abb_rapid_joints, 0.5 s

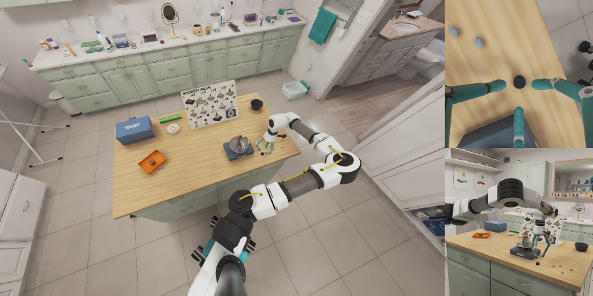R joints 66 138 -87 100 -72 72 54, 83 -680 943, 0 0 -100, 7 100 0, 43, tips 0 -28 199, 24 14 200, -24 14 199. Torso joints 328. Base. Head -59 58. Camera 53 -71 1838, 27 -45 -85, -85 -52 0
MoveAbsJ [65.9,138.5,-86.9,100.5,-72.2,71.6,53.5], vmax, fine, tool0;
g_MoveTo 43.2;
Set_thumb [0.0,-27.8,199.5];
Set_index [24.3,13.9,199.8];
Set_middle [-24.4,14.1,199.4];
Set_torso [327.7];
Set_base [0.0,0.0,0.0];
Set_head [-58.7,58.1];

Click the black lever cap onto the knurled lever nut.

MoveAbsJ [68.2,137.3,-91.0,100.4,-74.4,69.0,50.3], vmax, fine, tool0;
g_MoveTo 42.9;
Set_thumb [0.0,-28.3,199.5];
Set_index [24.0,13.6,199.7];
Set_middle [-23.7,14.6,199.3];
Set_torso [326.5];
Set_base [0.1,0.1,0.0];
